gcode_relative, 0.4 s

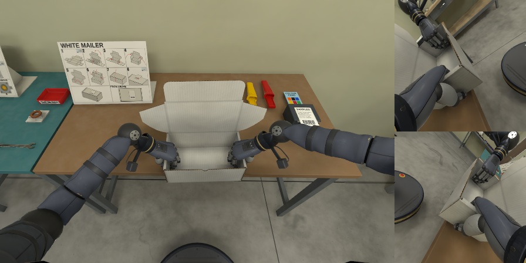R 464 -164 831, 0 0 -100, -3 100 0, 5, tips 15 36 125, 21 55 126, 4 56 125, -13 56 122, -28 55 110. L 460 113 827, 0 2 -100, -3 100 2, 4, tips 16 -36 123, 20 -55 124, 4 -56 124, -12 -56 121, -27 -58 109. Base. Head 0 52. Camera 125 0 1482, 62 0 -79, 0 -100 0

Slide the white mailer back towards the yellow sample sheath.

T1 G91 G1 X-27.7 Y13.7 Z18.9 A0.0 B-0.2 C-2.5 S0.0
T1 M100 (thumb) 2.5 13.5 -9.2
T1 M100 (index) -0.1 -8.5 -4.5
T1 M100 (middle) 0.5 -4.0 -2.3
T1 M100 (ring) 0.9 -3.2 -1.5
T1 M100 (little) 1.1 0.2 -0.7
T2 G91 G1 X-16.5 Y13.0 Z19.5 A0.0 B-0.3 C-2.2 S0.1
T2 M100 (thumb) 0.7 -0.7 -1.0
